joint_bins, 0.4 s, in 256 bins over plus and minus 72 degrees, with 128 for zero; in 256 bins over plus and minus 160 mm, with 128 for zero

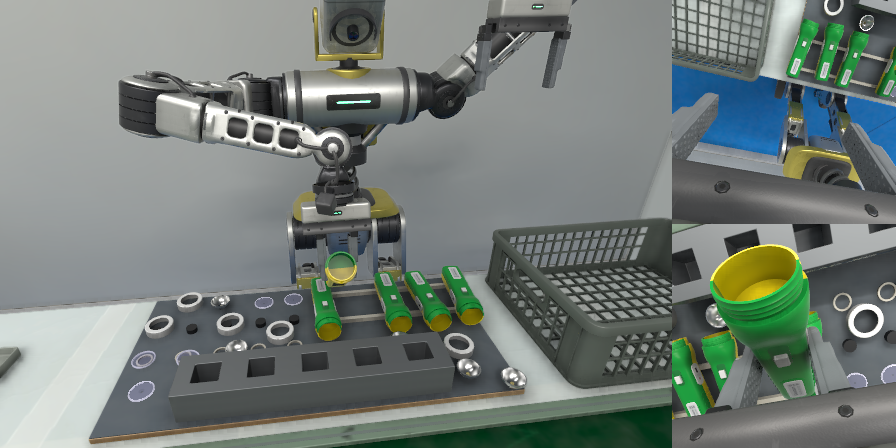R joints 98 30 -105 115 78 -75 88, 413 -75 163, 23 1 -97, -1 -100 -1, 38. L joints -12 135 45 107 -40 97 -137, 326 237 452, 0 0 -100, 0 -100 0, 110. Torso joints 463. Base. Camera 957 -138 520, -89 10 -44, 12 99 -2

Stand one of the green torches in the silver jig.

127 152 115 143 69 136 139 73 128 128 128 128 128 128 128 255 128 128 128 128
